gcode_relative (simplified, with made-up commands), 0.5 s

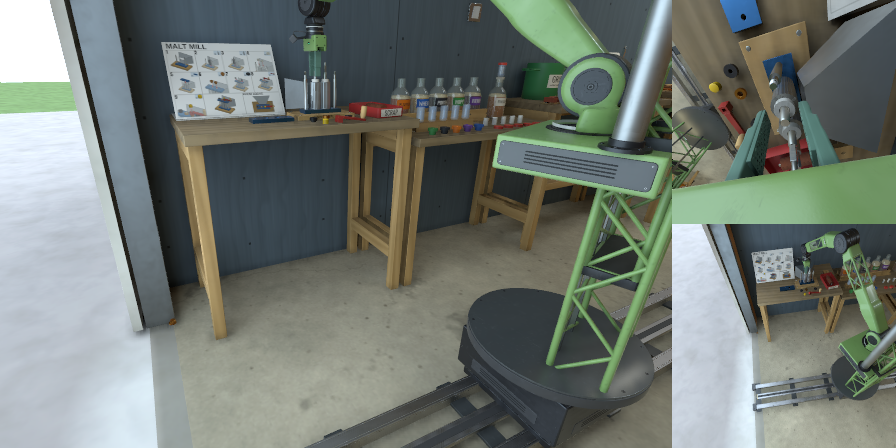R 973 87 952, 0 0 -100, 95 -32 0, 38. Base. Camera -192 1126 1018, 65 -65 -40, -70 -71 1

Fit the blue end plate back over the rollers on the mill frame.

G91 G1 X8.3 Y69.8 Z41.3 A0.0 B0.0 C0.0 S70.6
